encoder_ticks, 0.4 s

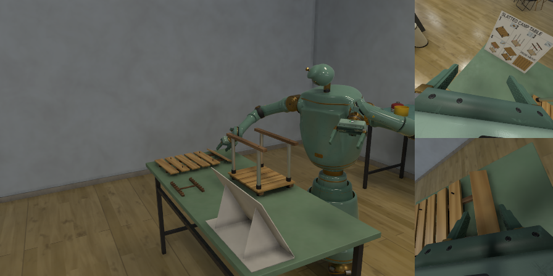R joints 12 74 -21 103 56 -102 -15, 420 -618 65, 13 -69 -71, -94 14 -31, 66. L joints 71 78 -36 124 -153 96 21, 549 411 360, 77 16 -62, 20 -98 -1, 110. Torso joints 239. Base. Camera 1881 1243 828, -56 -78 -28, -80 59 -4
2189,2884,1814,3221,2685,882,1875,66,2856,2932,1636,3457,305,3145,2290,110,239,0,0,2048

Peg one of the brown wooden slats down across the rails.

2209,2835,1790,3153,2612,945,1837,66,2855,2933,1636,3457,306,3144,2290,110,239,0,0,2048
